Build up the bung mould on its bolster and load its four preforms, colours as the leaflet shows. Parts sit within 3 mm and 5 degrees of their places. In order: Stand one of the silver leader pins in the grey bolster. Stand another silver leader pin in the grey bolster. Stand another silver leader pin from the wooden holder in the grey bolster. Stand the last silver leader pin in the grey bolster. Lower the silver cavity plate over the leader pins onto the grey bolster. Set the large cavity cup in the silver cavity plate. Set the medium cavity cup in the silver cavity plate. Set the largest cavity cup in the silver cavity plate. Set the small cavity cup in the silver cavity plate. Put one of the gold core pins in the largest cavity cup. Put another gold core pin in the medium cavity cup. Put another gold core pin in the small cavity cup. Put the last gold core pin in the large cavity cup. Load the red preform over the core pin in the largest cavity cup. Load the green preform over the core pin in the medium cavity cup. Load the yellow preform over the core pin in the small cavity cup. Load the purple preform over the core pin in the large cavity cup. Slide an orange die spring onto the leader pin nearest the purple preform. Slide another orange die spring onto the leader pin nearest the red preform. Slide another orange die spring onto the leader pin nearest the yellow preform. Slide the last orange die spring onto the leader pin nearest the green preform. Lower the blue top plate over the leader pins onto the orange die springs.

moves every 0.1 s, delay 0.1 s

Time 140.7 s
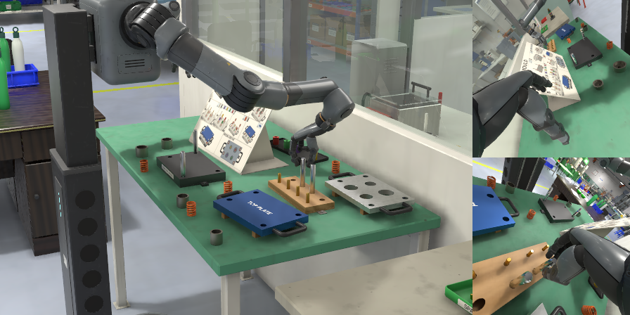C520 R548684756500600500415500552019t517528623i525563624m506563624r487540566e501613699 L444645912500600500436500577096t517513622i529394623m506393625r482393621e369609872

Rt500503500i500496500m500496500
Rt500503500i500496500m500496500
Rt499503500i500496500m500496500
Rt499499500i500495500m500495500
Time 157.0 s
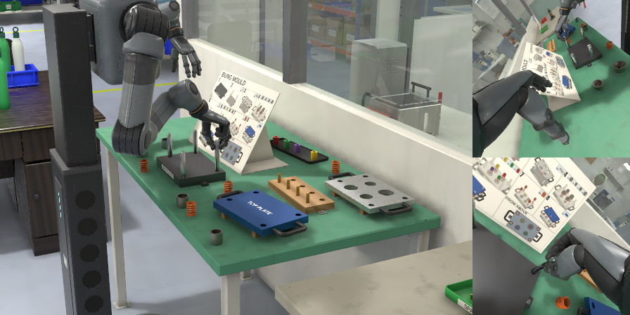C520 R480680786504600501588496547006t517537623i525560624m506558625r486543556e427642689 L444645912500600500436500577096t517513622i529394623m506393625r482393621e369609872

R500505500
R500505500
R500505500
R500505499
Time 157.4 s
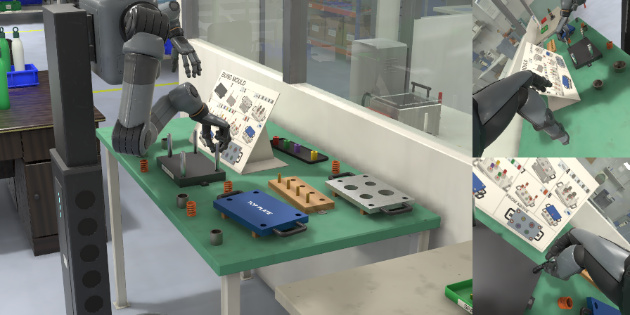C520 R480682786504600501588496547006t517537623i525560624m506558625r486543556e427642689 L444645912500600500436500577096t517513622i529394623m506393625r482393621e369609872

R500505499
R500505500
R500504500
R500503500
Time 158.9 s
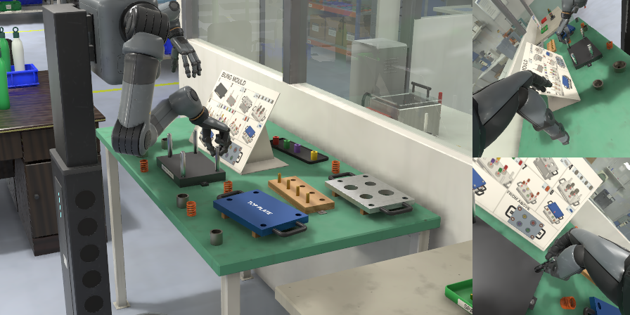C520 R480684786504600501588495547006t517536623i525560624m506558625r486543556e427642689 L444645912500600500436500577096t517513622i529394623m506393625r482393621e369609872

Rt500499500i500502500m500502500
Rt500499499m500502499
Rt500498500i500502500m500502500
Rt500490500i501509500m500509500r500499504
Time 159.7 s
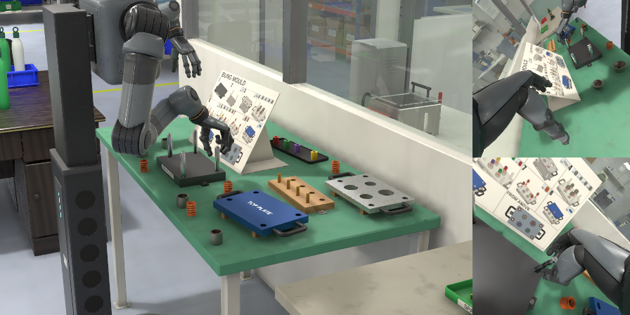C520 R480684786504600501588495547030t517524623i526572624m506570624r487541562e427642689 L444645912500600500436500577096t517513622i529394623m506393625r482393621e369609872

R500492499t500492500i501506500m500507500r500499504
R501483499t500487500i501512500m500513500
R505472498t500483500i501515500m500516500
R514470495500502500500t500483500i501516500m500516500
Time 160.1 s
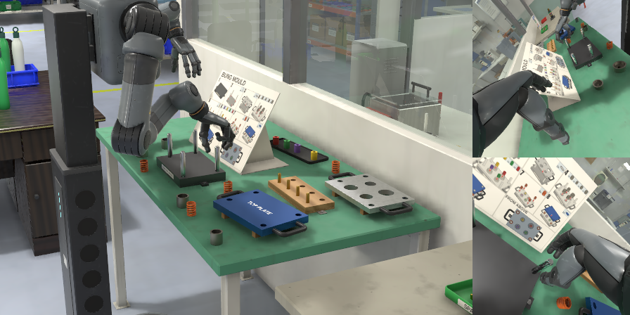C520 R480679786504600502588495547049t517514623i527580625m506580624r487540566e426642689 L444645912500600500436500577096t517513622i529394623m506393625r482393621e369609872

R529484488500506500500m500511500
R542499483500509500500
R548506481500511501500
R549507481500511501500e518503505
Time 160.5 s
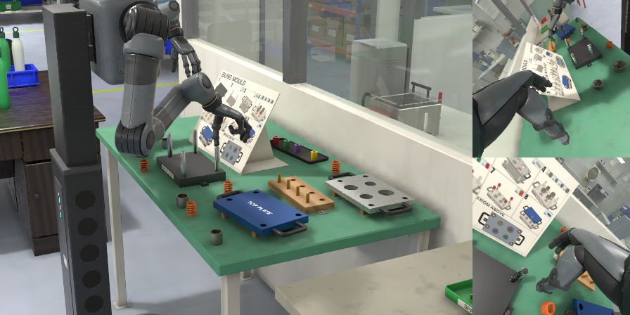C520 R494673780504600501592496538076t517500623i528593625m506593624r487540566e429643691 L444645912500600500436500577096t517513622i529394623m506393625r482393621e369609872

R549508481499510500500
R549507480499510500500
R549507480500510500500
R549507480500510500500
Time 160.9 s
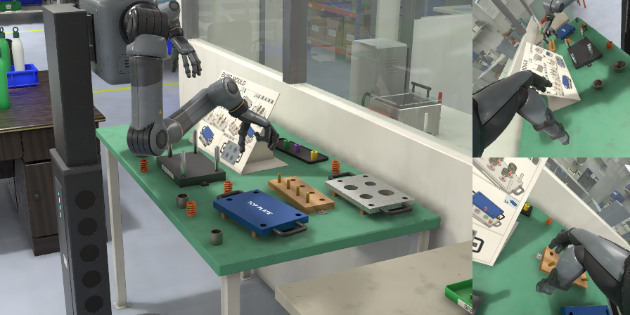C520 R515677772503600500597497523077t517500623i528593625m506593624r487540566e437644694 L444645912500600500436500577096t517513622i529394623m506393625r482393621e369608872

R548508481500510500500
R548507481500510500500
R549507481499510500500
R549507481500510499500
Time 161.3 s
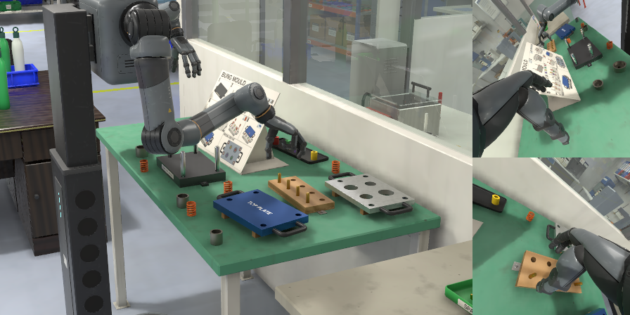C520 R536680764502600500600498508077t517500623i528593625m506593624r487540566e446645698 L444645912500600500436500577096t517513622i529394623m506393625r482393621e369609872

R548507480500511499500e529496508
R548507480500511500500
R549507481500510500500
R549508481500510500500
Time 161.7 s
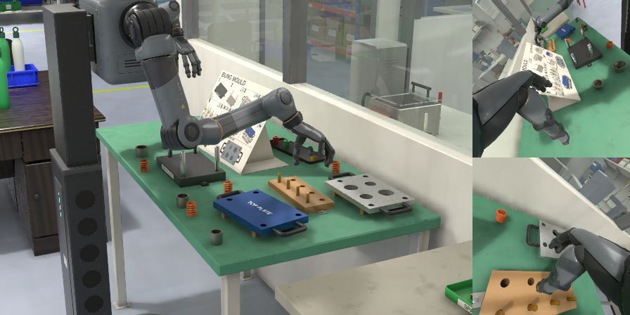C520 R558683756501600500600499493077t517500623i528593625m506593624r487540566e459643702 L444645912500600500436500577096t517513622i529394623m506393625r482393621e369608872

R548507480500510500500
R548507480500510499500
R549507480500510499500
R548508481500510500500
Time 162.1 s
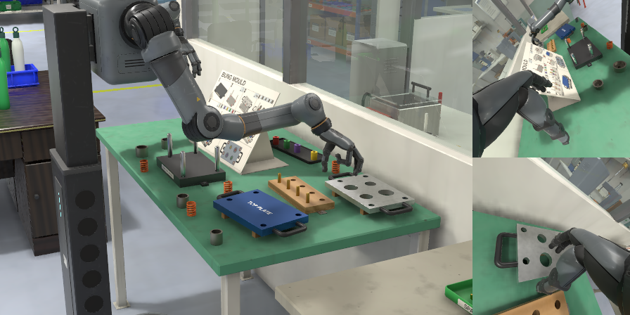C520 R579686747501600500598499478077t517500623i528593625m506593624r487540566e473639708 L444645912500600500436500577096t517513622i529394623m506393625r482393621e369608872

R545509482499510500500
R538510485499510500500
R522509491500507499500
R507508496500504499500
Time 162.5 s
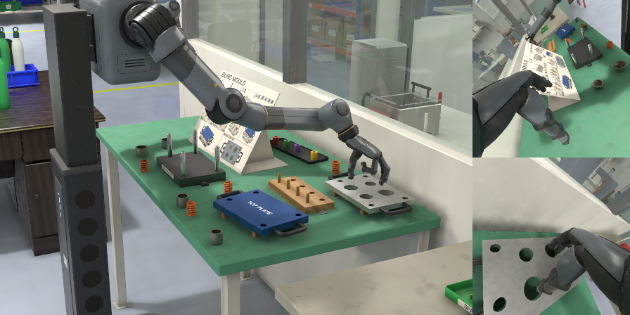C520 R597690741499600500593501464077t517500623i528593625m506593624r487540566e489628717 L444645912500600500436500577096t517513622i529394623m506393625r482393621e369608872

hold
hold
R500500500
hold
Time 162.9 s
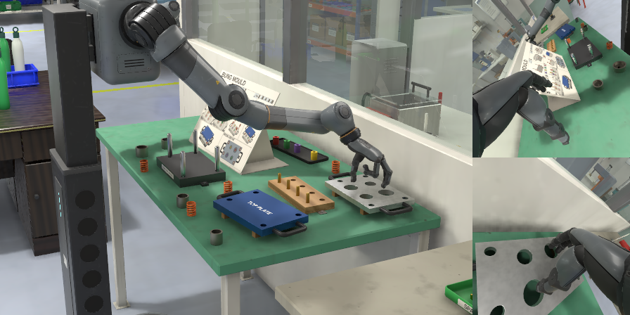C520 R597692740500600500592500462077t517500623i528593625m506593624r487540566e491627718 L444645912500600500436500577096t517513622i529394623m506393625r482393621e369608872

hold
R500502500
R499504499500500499500
R499507498
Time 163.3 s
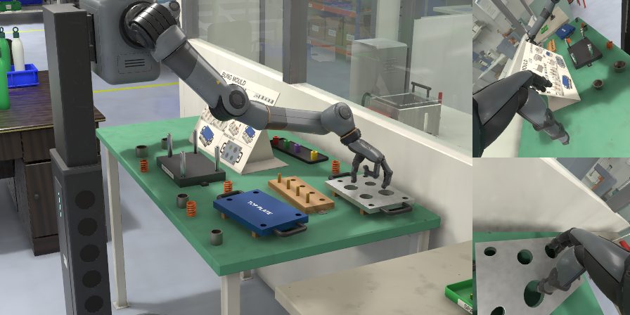C520 R597693740500600500592500462077t517500623i528593625m506593624r487540566e491627719 L444645912500600500436500577096t517513622i529394623m506393625r482393621e369608872

R499509497501500499500
R500509499
R500509499
R500508500
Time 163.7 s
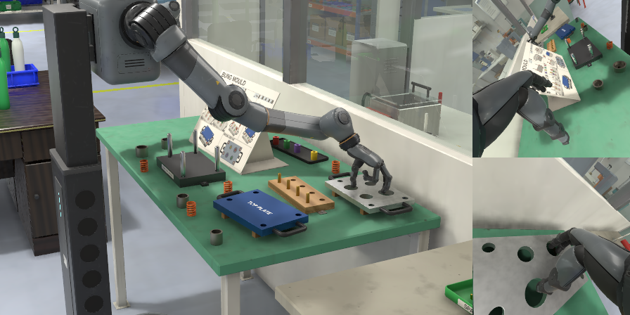C520 R597696739501600501592499462077t517500623i528593625m506593624r487540566e490627719 L444645912500600500436500577096t517513622i529394623m506393625r482393621e369608872

R500508500
R500506500
R500503500
R500501500
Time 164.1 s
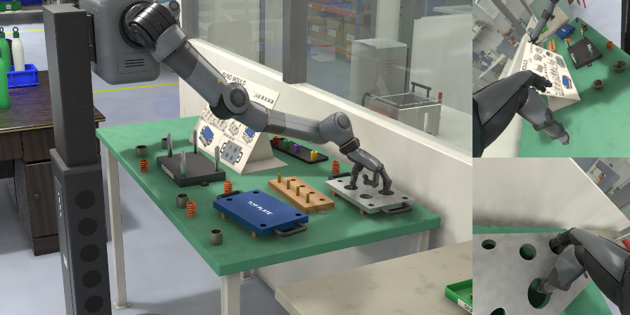C520 R597699739501600501592499462077t517500623i528593625m506593624r487540566e491626720 L444645912500600500436500577096t517513622i529394623m506393625r482393621e369608872

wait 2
Rt500506500i499495500m500495500
R500499500
Rt500506500i499495500m500495500
Rt500505500i499495500m500495500
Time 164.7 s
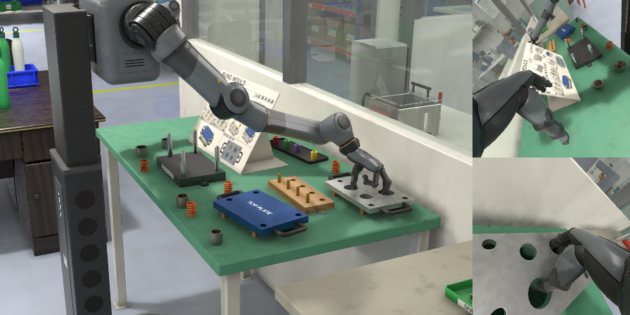C520 R597699739502600501593499462069t517504623i527589625m506590624r487540566e491626720 L444645912500600500436500577096t517513622i529394623m506393625r482393621e369608872

Rt500505500i499495500m500495500
Rt500505500i500499500m500495500
Rt500505500i500501500m500501500
Rt500499500m500501500
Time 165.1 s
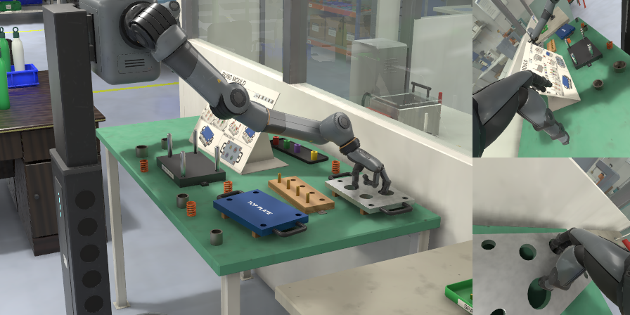C520 R597699739502600501592499462059t517511623i527587625m506586625r487540566e491626720 L444645912500600500436500577096t517513622i529394623m506393625r482393621e369608872

Rt500511499i499493500m500494499r500500499
Rt501523497i499486499m500486498r500500497
Rt502533493i499482498m500483496
Rm500485497r500500497
Rt503533492i499481498m500483496r500500497
Rr500500497
Rr500500497
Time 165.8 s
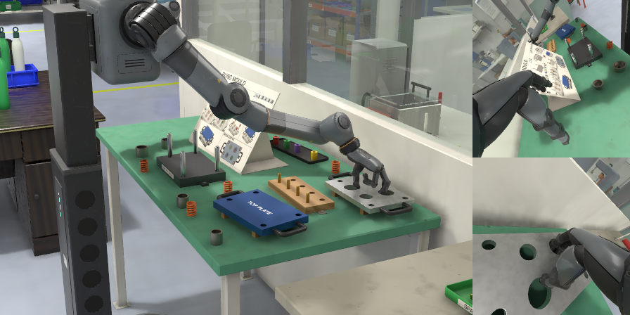C520 R597699739501600501592499462053t517514623i527584624m506583624r487540562e491626720 L444645912500600500436500577096t517513622i529394623m506393625r482393621e369608872

Rr500500497
hold
hold
R500493500r500501499
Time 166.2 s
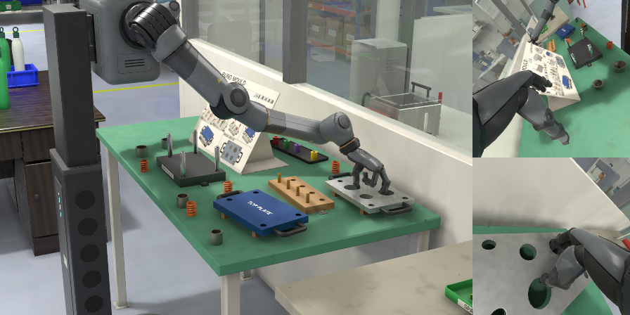C520 R597699739501600501592499462053t517514623i527584624m506583624r487540558e491626720 L444645912500600500436500577096t517513622i529394623m506393625r482393621e369608872

R500484500
R501468500
R501455501m500484497r500501499
R499459501
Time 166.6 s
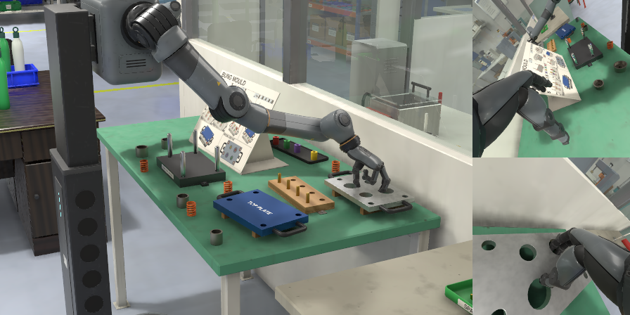C520 R597695739501600501592500462053t517513624i527584625m506582624r487541558e490628718 L445645912499600500436500577096t517513622i529394623m506393625r482393621e369609872

R498468501
R500480501
hold
hold
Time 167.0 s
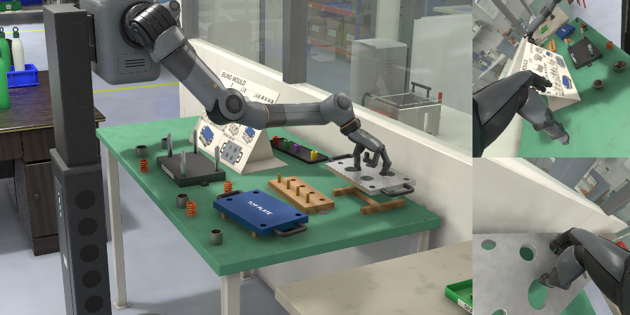C520 R597683739502600501592499462053t517513624i527584625m506582625r487542557e489628715 L444645912500600500436500577096t517513622i529394623m506393625r482393621e369608872

hold
B499500500
B492500500
B478500500
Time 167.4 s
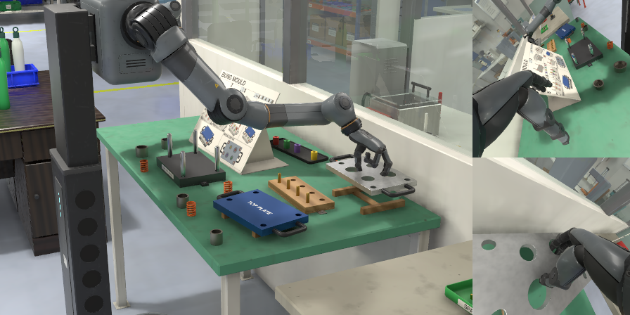C520 R597684739501600501592499462053t517513624i527584625m506582625r487542557e489628715 L444645912500600500436500577096t517513622i529394623m506393625r482393621e369608872

B463500500
B451500500
B444500500
B442500501
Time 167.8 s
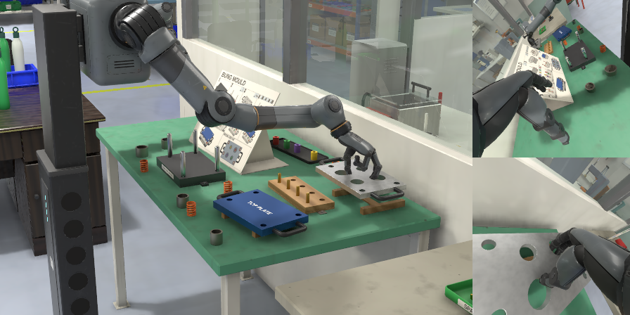C520 R586685734501600500592500462053t517514624i527584625m506582625r487542557e476629709 L433646907499600500436500577096t517513622i529394623m506393625r482393621e356608866

R494491498 B446500501
B455500500
R505500504 B468500500
B483500500
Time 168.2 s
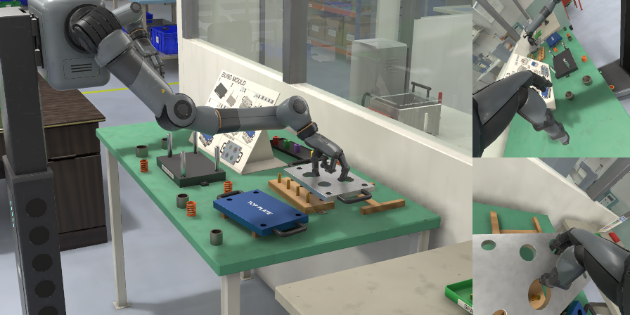C520 R562682723502600501593498462053t516513624i527584625m506582625r487542557e455628700 L408644896500600500436500577096t517513622i529394623m506393625r482393621e336608856

hold
hold
hold
hold
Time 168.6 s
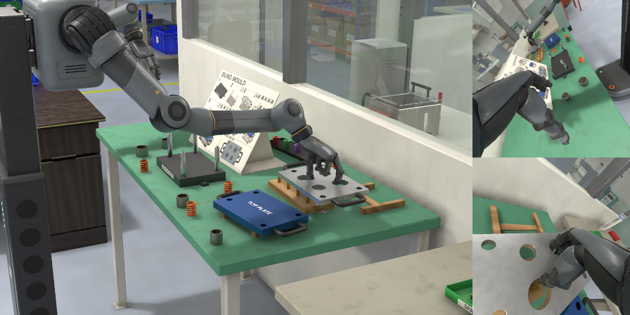C520 R560684722502600501593499462053t516513624i527584625m506582625r487542557e451628698 L407645895500600500436500577096t517513622i529394623m506393625r482393621e332609854

hold
hold
hold
hold
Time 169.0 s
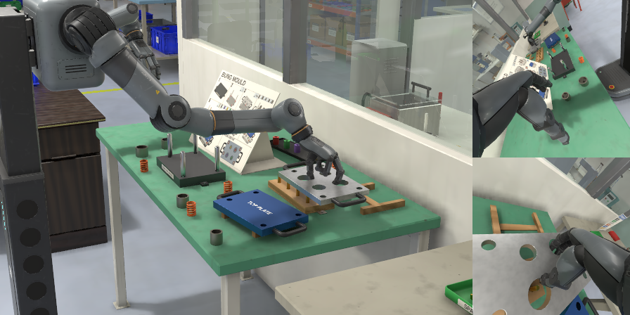C520 R560684722501600501593499462053t516513624i527584625m506582625r487542557e451628698 L406645895500600500436500577096t517513622i529394623m506393625r482393621e332608854

hold
Re504497490
Re508493480
R498493499e510490477
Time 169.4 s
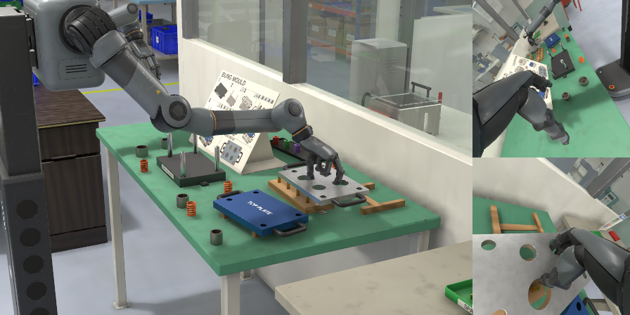C520 R560684723501600501593499462053t516513624i527584625m506582625r487542557e452628697 L407645895500600500436500577096t517513622i529394623m506393625r482393621e332608854

Re511488478
Re512486480
Re512485481
Re513483482
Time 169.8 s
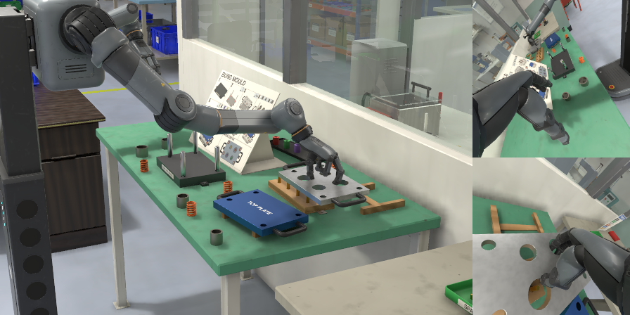C520 R560684722502600500593499462053t516513624i527584625m506582625r487542557e456623688 L406645895500600500436500577096t517513622i529394623m506393625r482393621e332608854

Re514481483
Re514479485
Re514479488
Re513478490
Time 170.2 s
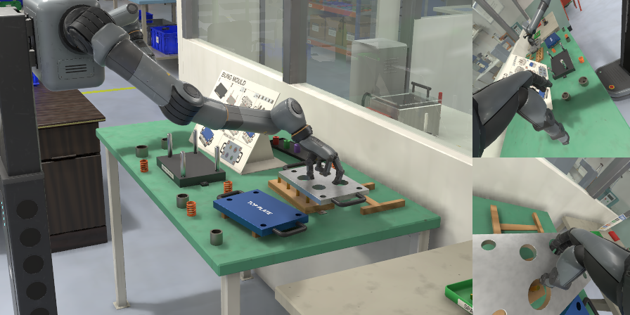C520 R560684723502600501593499462053t516513624i527584625m506582625r487542557e462616681 L406645895500600500436500577096t517513622i529394623m506393625r482393621e332609854

Re513477492
Re514475494
Re513476496
Re513475499
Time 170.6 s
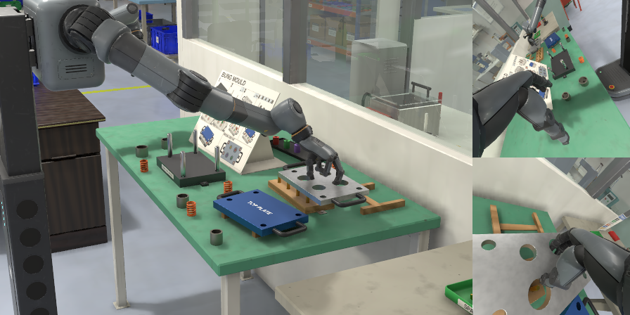C520 R560684723501600501593499462053t516513624i527584625m506582625r487542557e467607678 L406645895500600500436500577096t517513622i529394623m506393625r482393621e332608854

Re512476501
Re512475504
Re511475505
Re514466507
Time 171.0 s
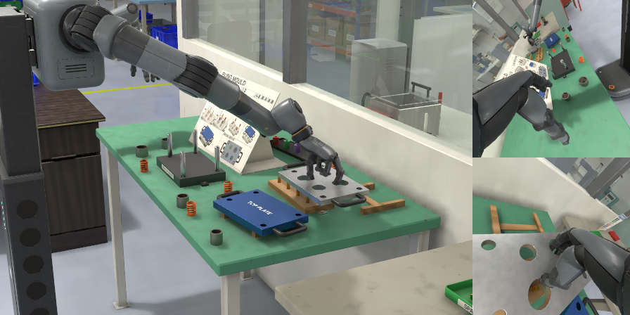C520 R560684722501600501593499462053t516513624i527584625m506582625r487542557e471599679 L406645895500600500436500577096t517513622i529394623m506393625r482393621e332608854

R500491499e512469508
R498486500e507478502
R497478502e504482496
R488474509e501483490
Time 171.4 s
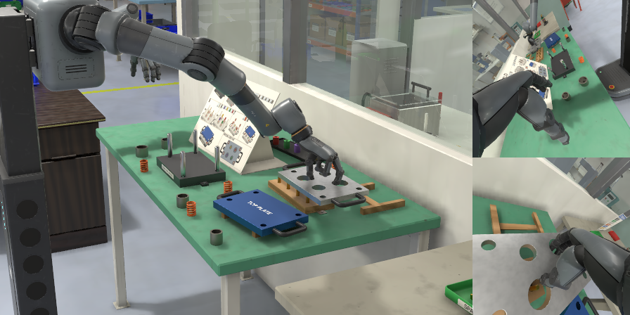C520 R559684722501600501593499462053t516513624i527583625m506582625r487542557e475588681 L407645895500600500436500577096t517513622i529394623m506393625r482393621e332609854

R476473517e501481490
R467478526
R464484528
R462489530
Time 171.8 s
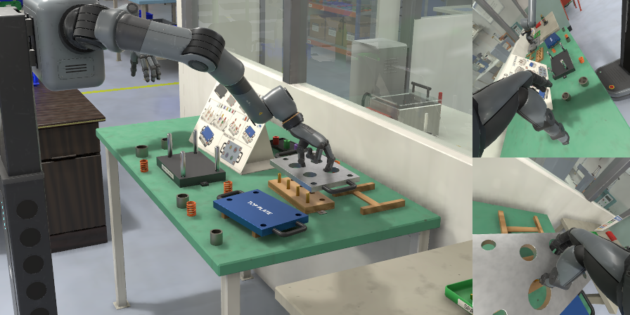C520 R549675730501600501592499462053t516513624i527584625m506582625r487542557e475581678 L406645895500600500436500577096t517513622i529394623m506393625r482393621e332608854

R463489530
R463490529500500500500e502495505
R462490528e504498511
R462490528e503499510
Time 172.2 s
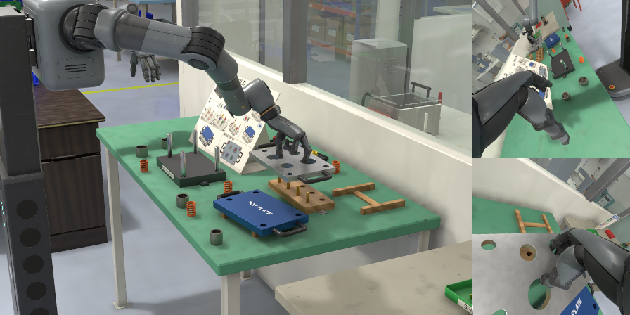C520 R536674741502600501592499462053t516513624i527583625m506582625r487542557e476580679 L406645895500600500436500577096t517513622i529394623m506393625r482393621e332608854

R462490529e503501512
R463490529e503503515
R463490529e503503518
R462491528e502505518
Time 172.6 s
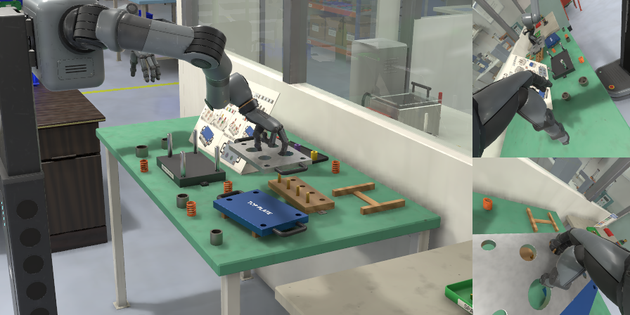C520 R520672753502600501592499462053t516513624i527584625m506582625r487542557e477581684 L406645895500600500436500577096t517513622i529394623m506393625r482393621e332608854

R462491527e502505520
R462490527e502503523
R463490528e501505524
R463490528e499508526
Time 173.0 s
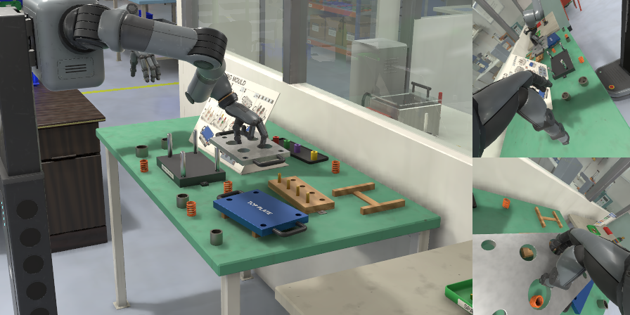C520 R504670765502600501592499462053t516513624i527583625m506582625r487542557e477584692 L406645895500600500436500577096t517513622i529394623m506393625r482393621e332609854

R463491528500501500500e498507527
R462491528e497507529
R462491528e496507529
R463490528e494507531
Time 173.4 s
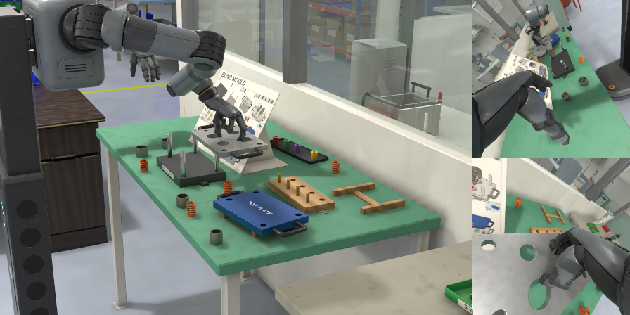C520 R489669777502600500592499461053t516513624i527583625m506582625r487542557e476587703 L406645895500600500436500577096t517513622i529394623m506393625r482393621e332608854

R463490527e493505530
R463491527e491506531
R463491527e489506531
R464492527e486508532
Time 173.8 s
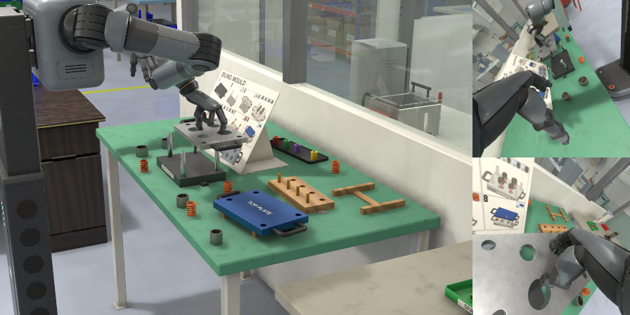C520 R473667789502600500592499461053t516513624i527583625m506582625r487542557e473591717 L406645895500600500436500577096t517513622i529394623m506393625r482393621e332609854

R465494526e484508532
R472503520e485508526
R482511512e488509517
R492513504e492509508
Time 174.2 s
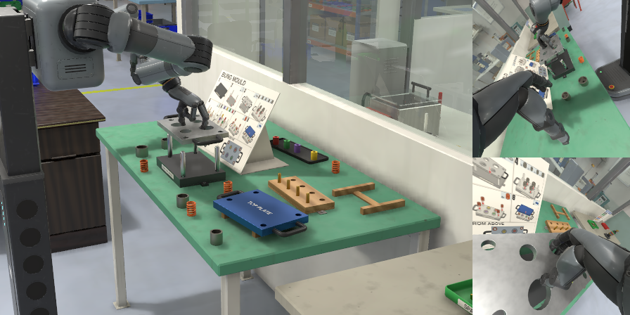C520 R459667800502600500592499461053t516513624i527583625m506582625r487542557e467594729 L406645895500600500436500577096t517513622i529394623m506393625r482393621e332608854

R497507500e496505504
R500500499e500500501
Re501498500
hold
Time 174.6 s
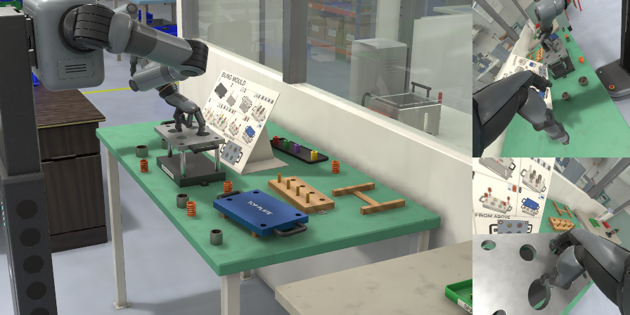C520 R457672802501600500592499461053t516513624i527583625m506582625r487542557e464597731 L406645895500600500436500577096t517513622i529394623m506393625r482393621e332609854

hold
hold
R499495499
hold
R498494498
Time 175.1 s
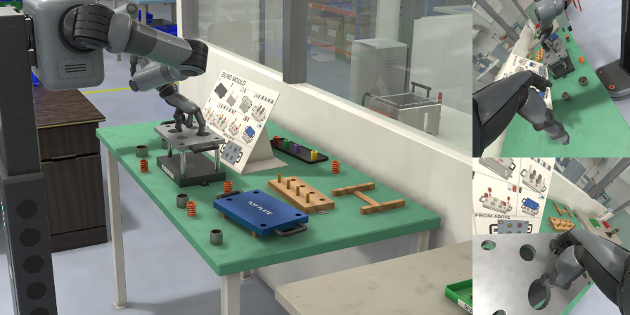C520 R457672802501600500592499461053t516513624i527583625m506582625r487542557e464597731 L406645895500600500436500577096t517513622i529394623m506393625r482393621e332608854

hold
hold
hold
hold
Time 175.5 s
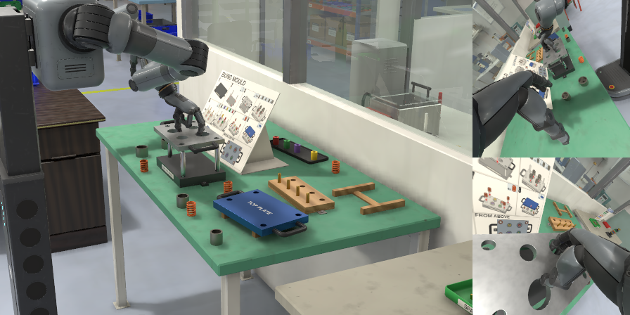C520 R457672802501600500592499461053t516513624i527583625m506582625r487542557e464597731 L406645895500600500436500577096t517513622i529394623m506393625r482393621e332608854

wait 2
R499495500
R500497502500501501500
R500498503499501501500
R500499503499501501500
R500499503499500501500
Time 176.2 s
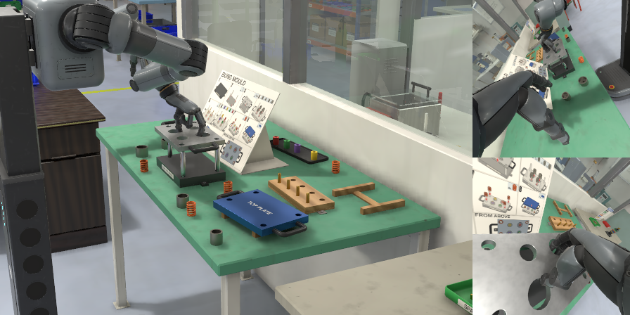C520 R457673802501600500592499460053t516513624i527583625m506582625r487542557e464598732 L406645895500600500436500577096t517513622i529394623m506393625r482393621e332608854

R500499501
R499500500
R499500499
R499500499
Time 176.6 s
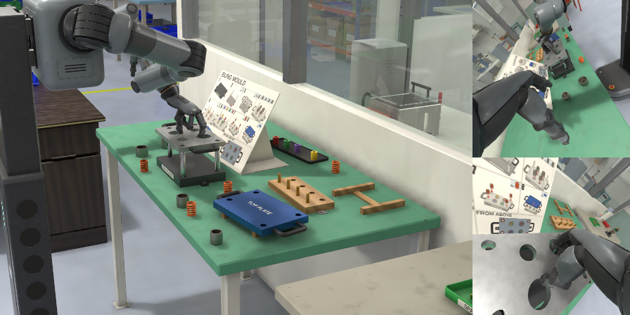C520 R458675803500600499592500460053t517513624i527583625m506582625r487542557e463598733 L406645895500600500436500577096t517513622i529394623m506393625r482393621e332608854

R499500499
R499499499
R499497499
hold
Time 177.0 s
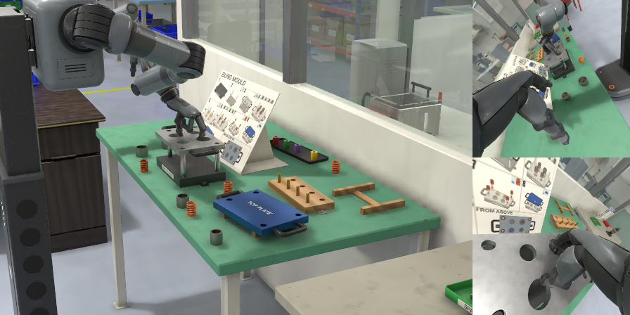C520 R457677803500600499592500460053t516513624i527583625m506582625r487542557e462599733 L406645895500600500436500577096t517513622i529394623m506393625r482393621e332608854

hold
R499494500
hold
hold
R499495500
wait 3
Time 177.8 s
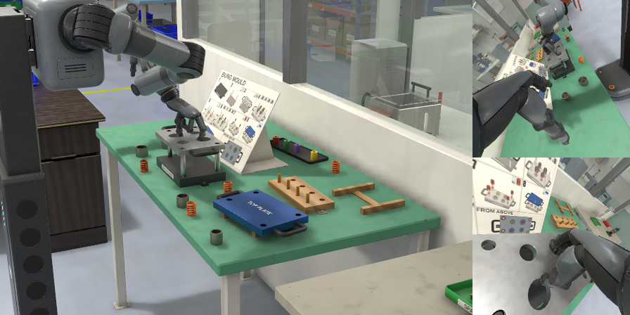C520 R457677803500600499592500460053t516513624i527583625m506582625r487542557e462599733 L406645895500600500436500577096t517513622i529394623m506393625r482393621e332608854

R499499500
R499505499
R499511499e497504503
R499514499e496505503
R499514499e494507504
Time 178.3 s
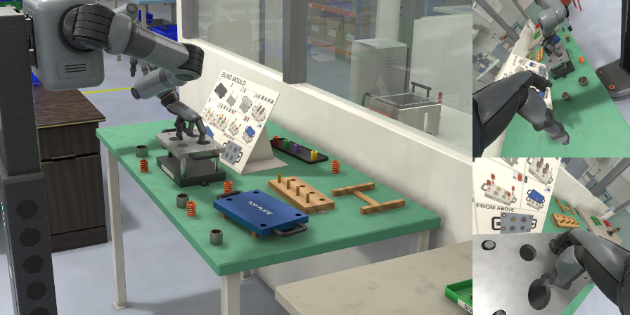C520 R457681803500600499592500460053t516513624i527583625m506582625r487542557e461601734 L406645895500600500436500577096t517513622i529394623m506393625r482393621e332608854

R499514499500501501500e494507504
R499515499e494507504
R499515499e494508503
R499512500e494506504
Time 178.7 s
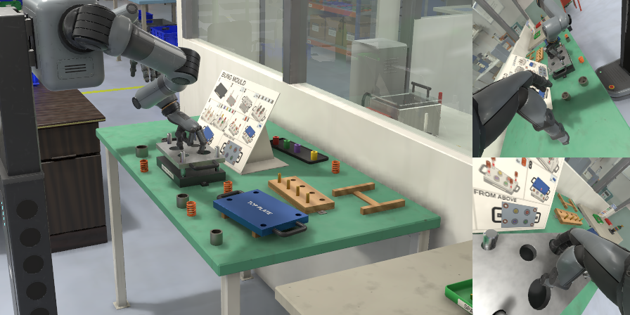C520 R457691803499600498591500459053t516513624i527583625m506582625r487542557e457606735 L406645895500600500436500577096t517513622i529394623m506393625r482393621e332609854

R499509499e495506503
R499505500e496504502
R499502499e498503501
R499500499e500501501
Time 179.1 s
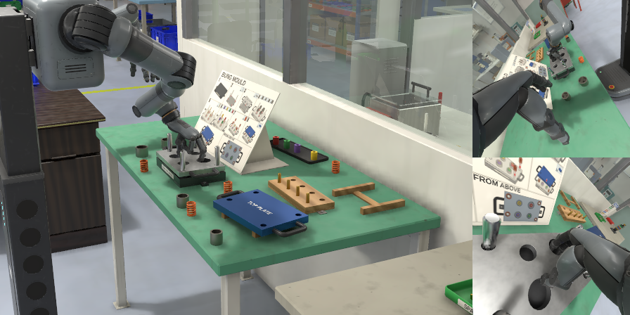C520 R457696803499600498591500459053t516513624i527583625m506582625r487542557e455607736 L406645895500600500436500577096t517513622i529394623m506393625r482393621e332608854

R499499499e500501502
Re500500501
hold
hold
